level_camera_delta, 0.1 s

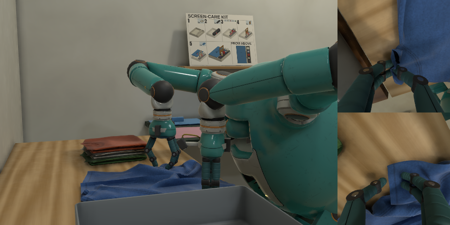R -21 337 1176, 0 100 0, 93 0 -36, 30, tips 0 -24 146, 12 24 147, -12 23 147. L 102 314 853, 0 100 0, 17 1 98, 0, tips 0 5 147, 12 -7 147, -12 -7 147. Base. Camera 357, 0 14 99, 100 0 0

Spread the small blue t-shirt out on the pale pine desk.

R500502500500500500501t500500499i500499500m500501500 L500500500t500480489i500515493m500515493 B500500500
